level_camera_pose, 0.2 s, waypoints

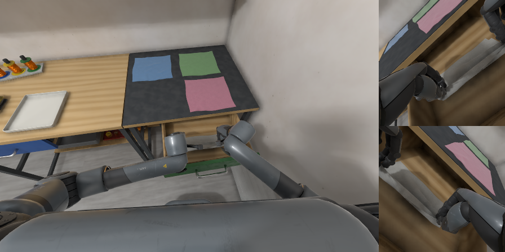R 163 663 331, 5 99 -15, -24 16 96, 0, tips 17 39 121, 23 47 124, 6 46 123, -14 43 56. L -38 662 296, 1 99 -14, 9 -14 -99, 0, tips 17 -47 123, 25 -60 124, 6 -56 124, -14 -43 56. Base. Head -3 57. Camera 1390, 0 84 54, 100 0 0
R541666333505599485476516596000t500500500i500500500m500500500r500500500 L491666324501599486509486401000t500500500i500500500m500500500r500500500 B500500500 E500500

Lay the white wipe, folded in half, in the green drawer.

R541671328507597476476525594000t503522490i499486493m500490494r500499501 L491671319502597477509477403000t504473486i499513495m500513493
